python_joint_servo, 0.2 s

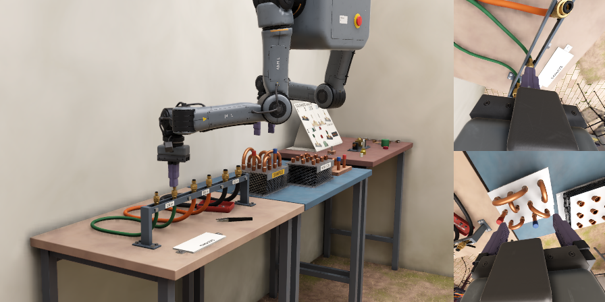R joints 8 2 10 91 1 -100 -11, 476 -325 253, 0 0 -100, 0 -100 0, 94. L joints -6 -4 48 96 -69 -88 -46, 289 430 173, 0 -1 -100, -92 -40 0, 0. Torso joints 718. Base. Camera -1073 1828 592, 62 -76 -16, -77 -63 1
right.servo_j([0.148, 0.030, 0.174, 1.594, 0.023, -1.745, -0.199])
right.gripper.move(0.094)
left.servo_j([-0.102, -0.065, 0.834, 1.669, -1.198, -1.531, -0.796])
left.gripper.move(0.000)
torso.move(0.718)
base.move(0.000, 0.000, 0.000)

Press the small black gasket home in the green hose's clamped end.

right.servo_j([0.147, 0.030, 0.174, 1.596, 0.023, -1.747, -0.199])
left.servo_j([-0.104, -0.079, 0.836, 1.683, -1.143, -1.538, -0.854])
